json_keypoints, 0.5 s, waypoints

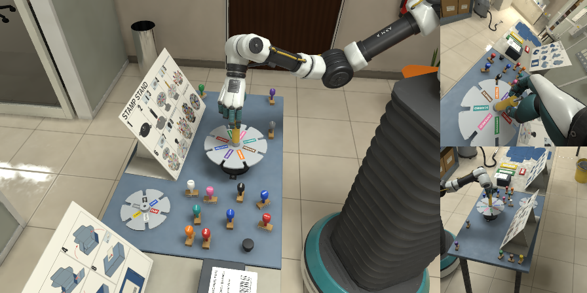R 575 -258 202, 0 -1 -100, 50 87 -1, 22, tips 15 30 124, 24 67 125, 7 68 125, -10 40 66, -22 39 59. Base. Camera 855 491 888, -20 -68 -71, -95 30 -1
{"arm": {"points": [575.2, -257.1, 322.2, 564.4, -276.0, 202.3, 585.3, -239.4, 202.1], "thumb": [15.1, 30.4, 124.4], "index": [23.7, 66.9, 125.3], "middle": [6.6, 68.2, 125.5], "ring": [-9.8, 40.3, 65.6], "little": [-21.7, 38.9, 59.2]}, "base": [0.0, 0.0, 0.000]}

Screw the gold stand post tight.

{"arm": {"points": [575.7, -254.6, 321.5, 563.8, -254.8, 201.6, 586.5, -254.3, 201.5], "thumb": [18.7, 59.7, 111.5], "index": [22.0, 49.2, 119.9], "middle": [5.3, 50.6, 118.6], "ring": [-9.8, 40.4, 60.4], "little": [-20.4, 40.2, 55.7]}, "base": [0.0, -0.1, 0.000]}
